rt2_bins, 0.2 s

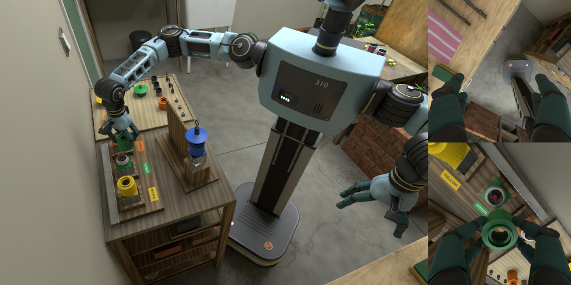R 421 -513 994, -1 0 -100, 20 -98 0, 38, tips 19 -27 130, 19 27 131, -19 27 131, -19 -27 131. L 341 277 1153, 0 0 -100, 0 -100 0, 112, tips 19 66 131, 19 -66 131, -19 -66 131, -19 66 131. Base. Camera 812 90 1708, -59 -33 -74, -54 84 5

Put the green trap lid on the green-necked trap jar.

0 143 134 127 127 127 166 204 128 128 128 128 128 128 128 128 128 128 128 128 128 128 128 128 128 128 0 128 128 128 128 128 128 128 128 128 128 128 128 128 128 128
